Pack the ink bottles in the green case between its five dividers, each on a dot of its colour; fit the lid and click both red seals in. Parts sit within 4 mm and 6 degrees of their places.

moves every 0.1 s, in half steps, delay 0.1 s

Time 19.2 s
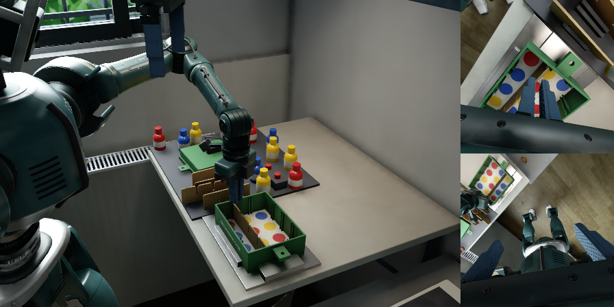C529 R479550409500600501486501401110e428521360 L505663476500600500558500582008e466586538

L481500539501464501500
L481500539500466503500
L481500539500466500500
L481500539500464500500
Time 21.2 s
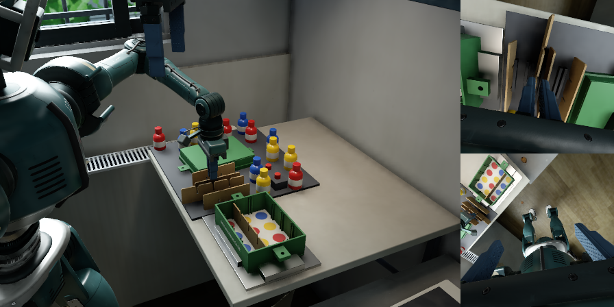C529 R479550409500600501486501401110e428521359 L489669507499600501464499593008e437593555

L500532500
L500530500
L500526500
L500516500
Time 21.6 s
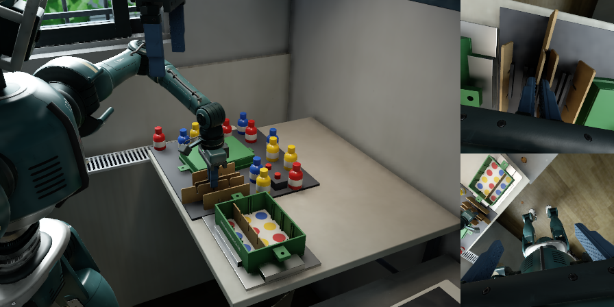C529 R479550409500600501486501401110e428521359 L489675507499600501464499593008e439593555

hold
L500500500
L499500501500500500492
hold
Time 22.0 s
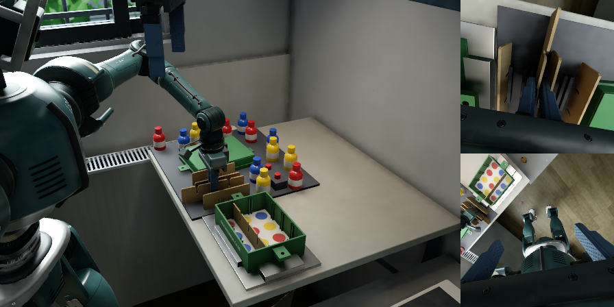C529 R479550409500600501486501401110e428521359 L489676507499600501464499593007e439593555

L500500500
hold
L500496500
L500478500
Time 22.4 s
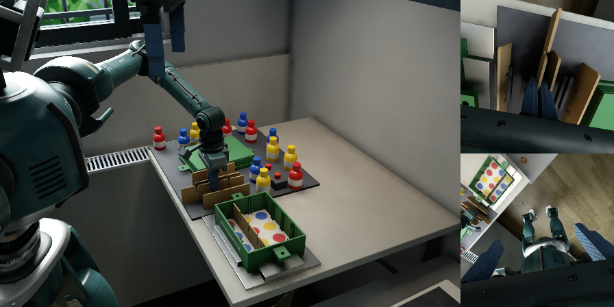C529 R479550409500600501486501401110e428521359 L489675507499600501464499593002e439593555

L503456497500502500500
L509438487500512500500
Re499500501 L517430478500522500500e515482495
L524442471501530501500
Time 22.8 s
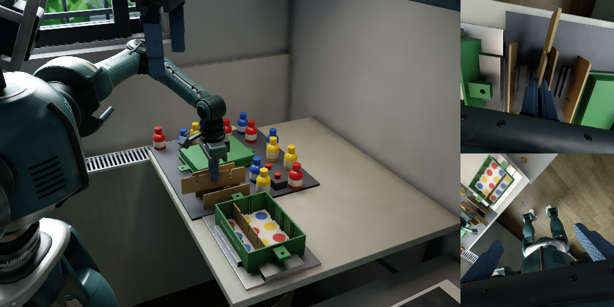C529 R479550409500600501487501401110e428521360 L492662503500600501476499597002e439591555

L528460466501534501500
L530476465500536500500
L531482463499536499500
L528488463500536500500
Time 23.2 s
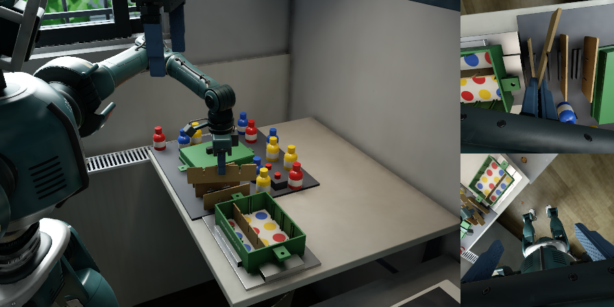C529 R479550409500600501486501401110e428521360 L498657497500600501499499600002e448588551

L528490463500536500500
L530494465500536500500
L528498466500536500500
L528498466500536500500
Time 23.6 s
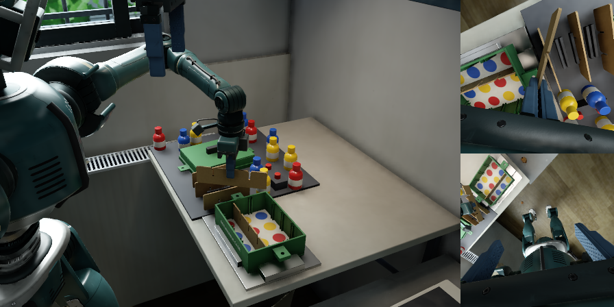C529 R479550409500600501486501401110e428521360 L504656489499600501527499596002e457586545

L530498465499534499500e536488473
L530500465499536499500e537486469
L530500465500536500500
L530500465500536500500
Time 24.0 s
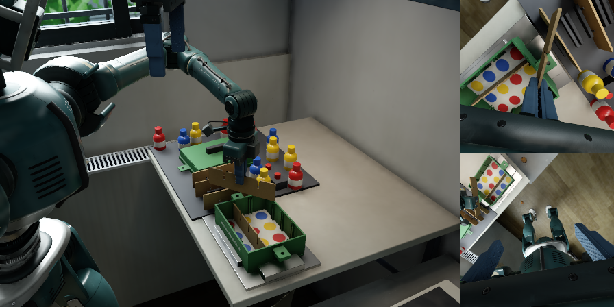C529 R479550409500600501486501401110e428521360 L510655481500600501552499585002e466583538

L527500465500536500500
L527502465500534500500
L530502465500534500500
L530502465500536500500
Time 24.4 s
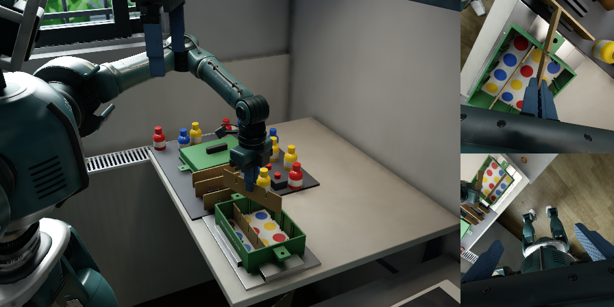C529 R479550409500600501486501401110e428521360 L517656473499600501573500568002e473583531

L528504466499536499500
L528506466499534499500
L527508468500532500500
L520512475500526500500
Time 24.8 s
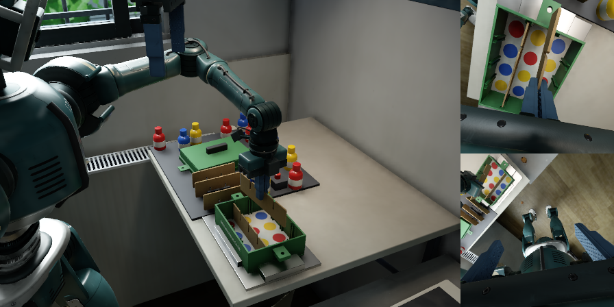C529 R479550409500600501486501401110e428521360 L523657465499600501590500544002e479585523

L512514484500518500500e512500481
L507508493
hold
hold
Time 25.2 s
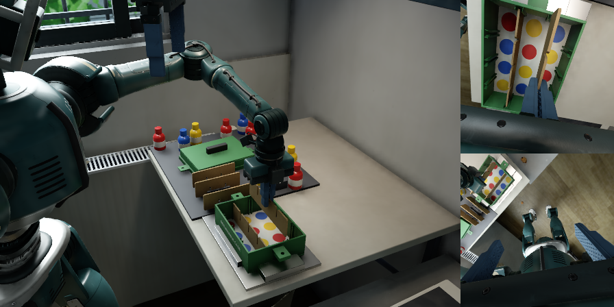C529 R479550409500600501486501401110e428521360 L525659463499600501592500539002e480585520

L499508501
L500514500
L500520500
L500526500
L500534500
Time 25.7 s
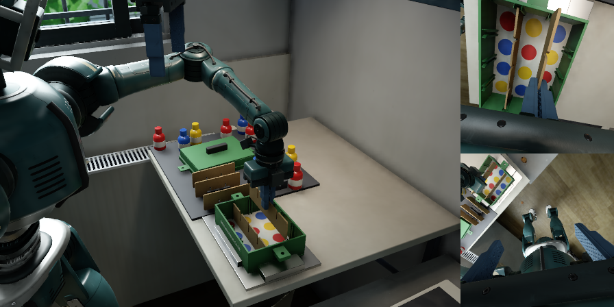C529 R479550409500600501486501401110e428521360 L524662463499600501592500539002e481587520

L500540500
L499544501
L500542500
L500534500
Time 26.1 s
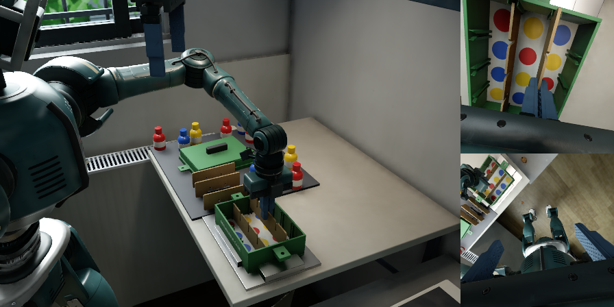C529 R479550409500600501486501401110e428521360 L524671463499600501592501539002e482591519

L500524500
L500512500
hold
hold
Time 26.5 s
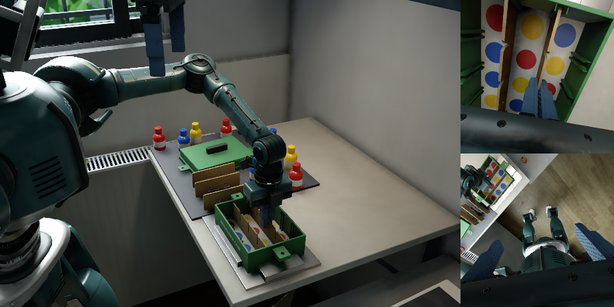C529 R479550409500600501486501401110e428521360 L524675463499600500592500539002e482593518

L500502500500500500510
hold
hold
hold
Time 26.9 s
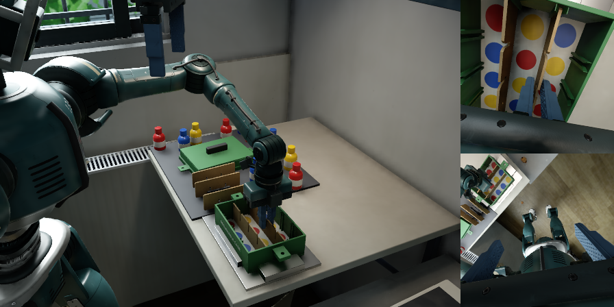C529 R479550409500600501486501401110e428521360 L524676463499600500592500539012e482593518

L500496500
L500478500
Re500502500 L499458501500502500500e496474507
L493448510500512500500
